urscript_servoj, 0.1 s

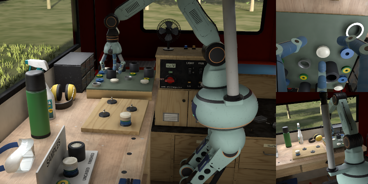R joints -4 20 96 -1 57 32, 488 38 144, 0 0 -100, 89 -46 0, 65, tips 0 -41 146, 35 20 146, -35 20 146. Torso joints 275. Base. Camera 184 1693 609, 10 -94 -33, -99 -11 0
servoj([-0.0763, 0.3439, 1.6732, -0.0091, 0.9897, 0.5638])
rq_move(138)
set_thumb([0.000, -0.041, 0.146])
set_index([0.035, 0.020, 0.146])
set_middle([-0.035, 0.020, 0.146])
set_torso([0.275])
set_base([0.000, 0.000, 0.0000])

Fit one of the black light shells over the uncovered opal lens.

servoj([0.0208, 0.3747, 1.6235, -0.0045, 1.0066, 0.3348])
rq_move(137)
set_index([0.036, 0.021, 0.146])
set_middle([-0.035, 0.021, 0.146])
